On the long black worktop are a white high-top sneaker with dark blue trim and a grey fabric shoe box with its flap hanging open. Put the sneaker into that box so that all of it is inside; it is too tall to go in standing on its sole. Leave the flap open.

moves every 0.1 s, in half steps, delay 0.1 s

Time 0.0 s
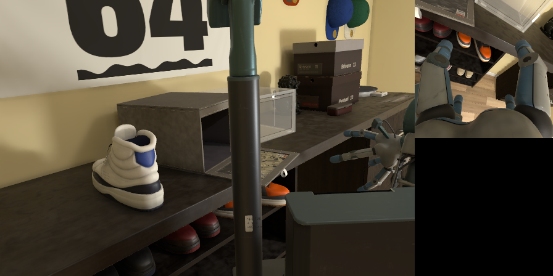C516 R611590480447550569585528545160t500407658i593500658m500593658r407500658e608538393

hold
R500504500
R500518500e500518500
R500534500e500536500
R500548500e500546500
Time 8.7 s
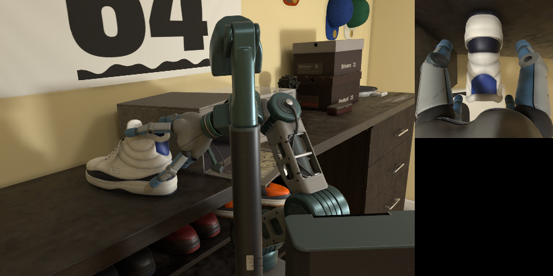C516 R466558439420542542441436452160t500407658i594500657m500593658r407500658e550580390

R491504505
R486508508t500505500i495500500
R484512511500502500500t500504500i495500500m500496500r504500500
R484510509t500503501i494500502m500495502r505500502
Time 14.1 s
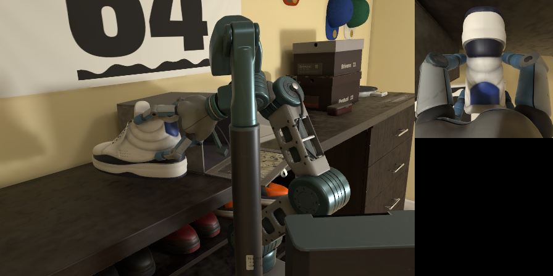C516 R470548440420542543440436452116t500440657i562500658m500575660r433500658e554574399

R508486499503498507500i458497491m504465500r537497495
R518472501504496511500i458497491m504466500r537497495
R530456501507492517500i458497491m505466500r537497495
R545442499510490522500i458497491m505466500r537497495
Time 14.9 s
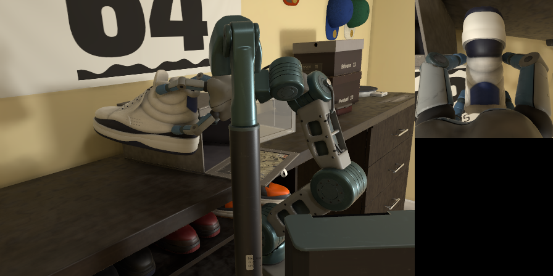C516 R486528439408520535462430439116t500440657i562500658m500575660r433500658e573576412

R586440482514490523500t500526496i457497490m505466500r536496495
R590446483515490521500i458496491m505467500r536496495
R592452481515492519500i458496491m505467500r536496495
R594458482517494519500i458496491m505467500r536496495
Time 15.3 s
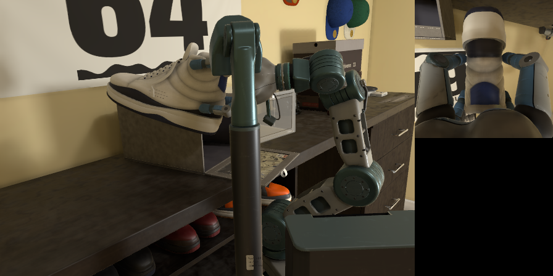C516 R505517435404505528476433430116t500440657i562500658m500575660r433500658e588579420

R598462484517496519500i458496491m505467500r536496495
R599468488520502516500i458496491m505467500r536496495e540522517
R601476493522508514500i458496491m506467500r535496495e531524507
R595484500523514510500i458496491m506467500r535496495e527520494
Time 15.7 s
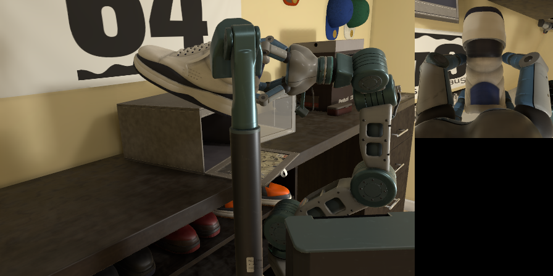C516 R526510433404492528482441421116t500440657i562500658m500575660r433500658e597583424

R590486505522522504500i458496491m506467500r535496495e526514480
R581494512520528499500i458496491m506467500r535496495e521510471
R569502514519530497500i458496491m506468500r535496495e516510466
R562506517517532493500i458496491m506468500r535496495e512508466
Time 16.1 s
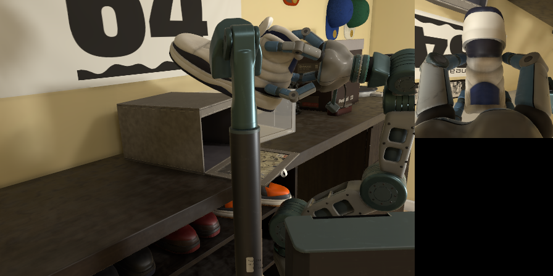C516 R544509436410489543467454418116t500441657i562500658m500575660r433500658e602585421

R554506515516532491500i459496491m506468500r535496495e507504461
R549508512514532490500t500526495i459496491m506468500r534496495e503504458
R547510510512532488500i459496491m506468500r534496495e501504456
R541510507510530488500i459496491m506468500r534495495e499502457
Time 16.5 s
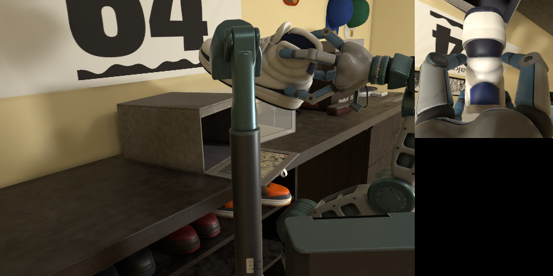C516 R556512440421493561445466424116t500441657i562500658m500576660r433500658e604585415

R534506502508526489500i460496492m506468500r534495496e499500459
R524506500507520493500i460496492m507468500r534495496e498504465
R514502500505512497500i460496492m507468500r534495496e498504473
R506500499504506499500i460496492m507468500r534495496e497504483
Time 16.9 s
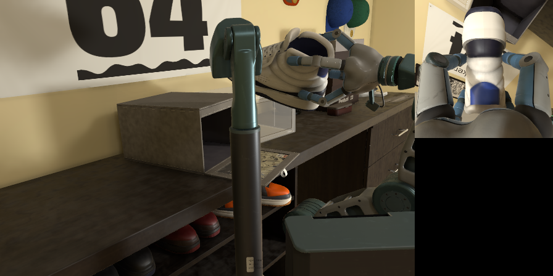C516 R562513441430496571432473432116t500441657i562500658m500576660r433500658e604585409

Ri460495492m507469500r534495496
R501498496i460495492m507469500r533495496
Rt500526496i460495492m507469500r533495496
Ri460495492m507469500r533495496
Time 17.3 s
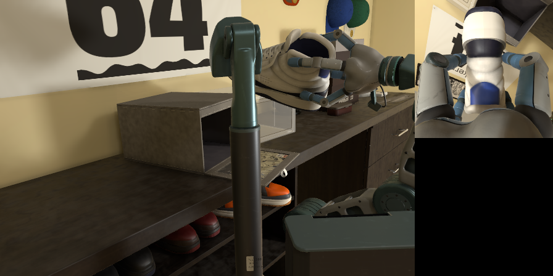C516 R563514441431497572431474433116t500441657i562500658m500576660r433500658e604585408

R499496496504500503500i460495492m507469500r533495496
Ri460495492m507469500r533495496
R498500498i460495492m507469500r533495496
R498514498i460495492m508469500r533495496e500514498
R501530496i460495492m508469500r532495496e500530500
R500544498i460495491m508469500r532495496e500546500
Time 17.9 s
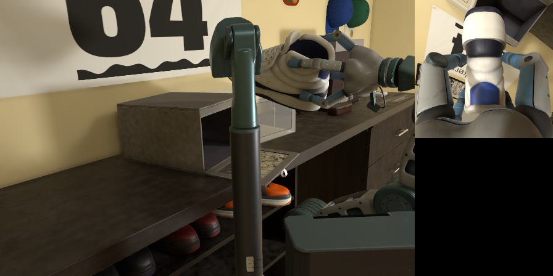C516 R563516441431497572431474433116t500441657i562500658m500576659r433500658e604589409

R498550498i460495492m508470500r532495496e501556494
R499552496i460495492m508470500r532495496e501558492
R501546496i460495491m508470500r532495496e501550494
R500534498i460495491m508470500r532495496e500536500
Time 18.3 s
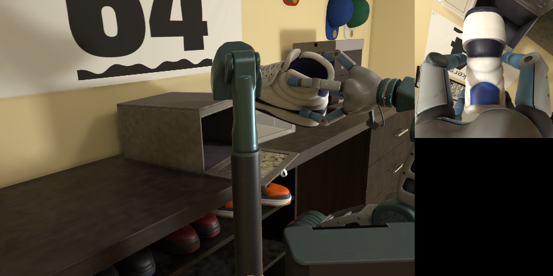C516 R563527441431497572431474433116t500441657i562500658m500576659r433500658e604600408

R498516498i460495491m508470500r532495496e498520498
Ri460495492m508470500r532495496
Rt501526496i460495492m508470500r531494496
R501498496i460495491m508470500r531494496
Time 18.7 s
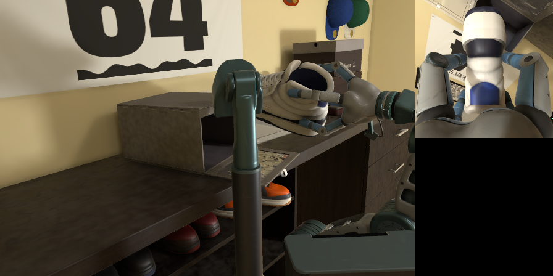C516 R562531441431497572431474433116t500441657i562500658m500576659r433500658e604602409

Ri460495491m509470500r531494496
Rt501526496i460495492m509470501r531494497
R498498498504502503500i460495492m509471501r531494497
R500500498504504499500i460495492m509471501r531494497
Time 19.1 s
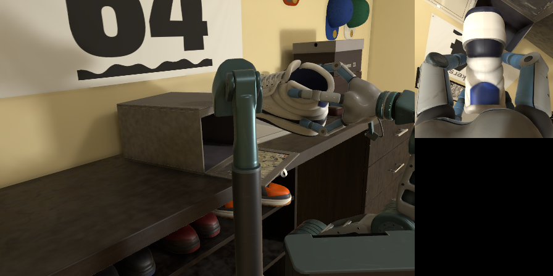C516 R563531441431496572431474433116t500441657i562500658m500576659r433500658e604603408

R504502499503506494500t501526496i460495492m509471501r531494497
R510510504504510490500t501526496i460495492m509471501r531494497
R513518508505514485500t501526496i460494492m509471501r530494497e502500474
R514526511504516476500t501526496i460494492m509471501r530494497e501500468
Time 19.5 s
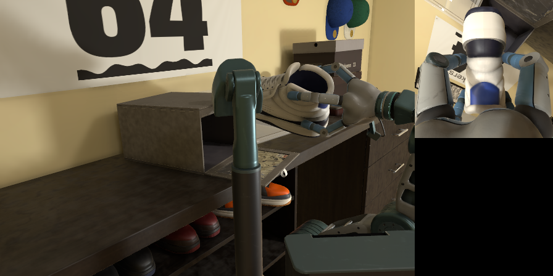C516 R564533443435500576425479437116t500441657i562500658m500576659r433500658e605603405

R511530516503518472500t501526496i460494492m509471501r530494497e498500463
R505534521503518470500t501526496i460494492m509471501r530494497e497502459
R500536524505516468500t501526496i460494492m509471501r530494497e497504461
R490534535506510466500t501526496i460494492m510471501r530494497e494502464
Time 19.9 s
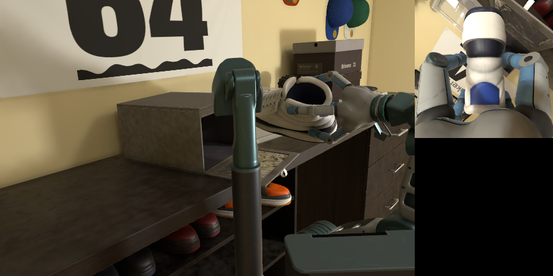C516 R567541447447513584415498447116t500441657i562500658m500576659r433500658e604603399

R478530543508506467500t501526496i460494492m510471501r530494497e488502465
R462530554509500469500t501526496i460494492m510471501r530494497e485502469
R451530563513496470500t501526496i460494492m510472501r529494497
R444532568519492473500t501526496i460494492m510472501r529494497
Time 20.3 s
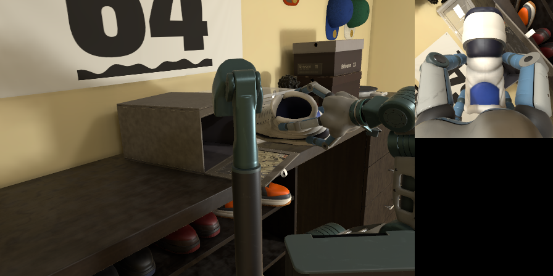C516 R561548458454523586416522449116t500441657i562500658m500576659r433500658e602603393

R441534563522488475500t501526496i460494492m510472501r529494497
R442536557528486480500t501526496i460494492m510472501r529494497
R445538549529486485500t501526496i460494492m510472501r529494497
R453538537528488491500t501526496i460494492m510472501r529494497
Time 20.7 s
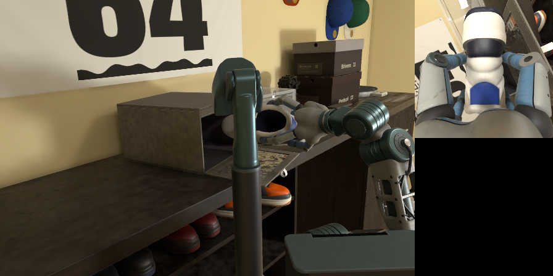C516 R548556471451519585427544448116t500441657i562500658m500576659r433500658e598608389

R463532524525492494500t501526496i460494492m510472501r529494497
R478522512519494497500t501526496i460494492m510472501r529494497
R487512506512496500500t501525496i460494492m511472501r528493497
Rt501525496i460494492m511472501r528493497
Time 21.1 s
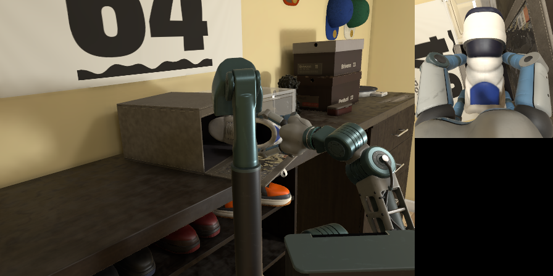C516 R542562476447510584433555451116t500441657i562500658m500576659r433500658e596614385

Rt501525496i460494492m511472501r528493497
Rt501526496i460494492m511472501r528493497
Rt501526496i460494492m511472501r528493497
Rt501526496i460494492m511472501r528493497
Rt501525496i460494492m511472501r528493497
R498498502506500501500t501525496i460494492m511472501r528493497
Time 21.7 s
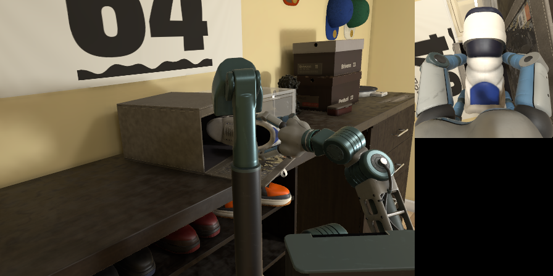C516 R541563477446509584433555451116t500441657i562500658m500576659r433500658e596614386

R491500507t501526496i460494492m511472501r528493497
R481502515508500499500t501526496i460494492m512473501r528493497
R465504528511500496500t501526496i460494491m512473500r528493497
R451506540513500494500t501525496i460494491m512473500r527493497
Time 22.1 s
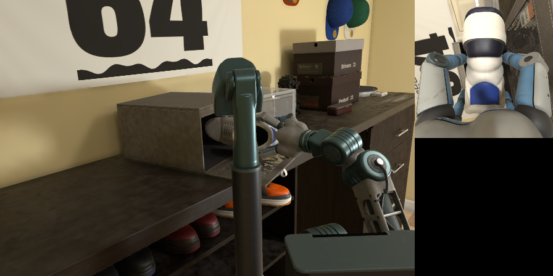C516 R538563479447508584433558453116t500441657i562500658m500576659r433500658e591614385

R439508548513500494500t501525496i460494491m512473500r527493497
R436508552513500496500t501525496i460494492m512473501r527493497
R436506552511500498500t501525496i460493492m512473501r527493497
R439504550506500499500t501526496i460493492m512473501r527493497
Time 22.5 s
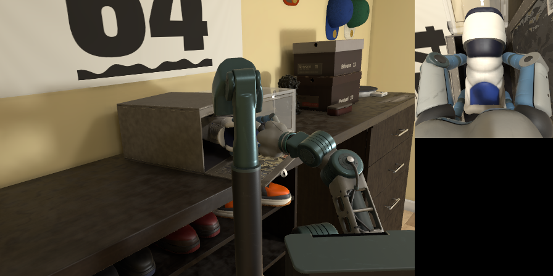C516 R526565490447504585436564457116t500441657i562500658m500576659r433500658e574611388

R441502547t501526496i460493492m512473501r527493497
R444500541502502500500t501525496i460493492m512473501r527493498
R452498534t501525496i460493492m512473501r527493497
R456498531t501525496i460493492m512473501r527493497
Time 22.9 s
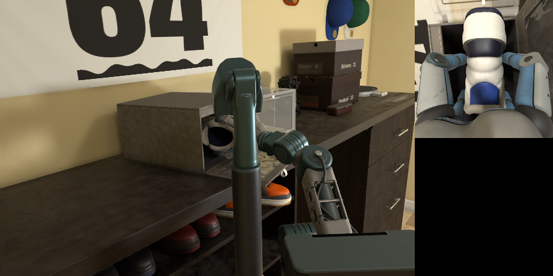C516 R513566500449506586437565458116t500441657i562500658m500576659r433500658e559606392

R461498528504500501500t501525496i460493492m512473501r527493498
R461498526t501525496i460493492m512473501r527493498
R463498526t501525496i460493492m512473501r527493498
R465498525t501525496i460493492m512473501r527493498
